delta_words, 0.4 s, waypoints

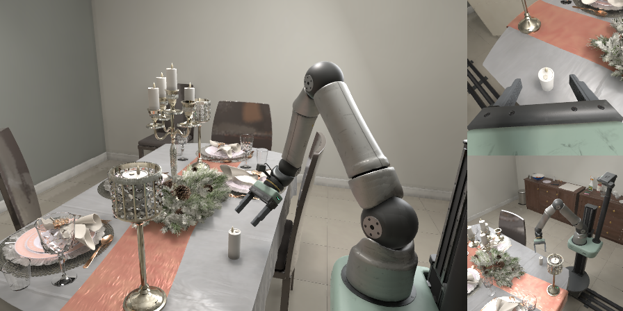R 56 536 993, -65 65 -38, -51 0 86, 90. Base. Camera 680, 1 31 95, 100 -2 0

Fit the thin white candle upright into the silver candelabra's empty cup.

R right 4 down 48 away 5 tipnear 1 ccw 2 tipleft 1 B500500500
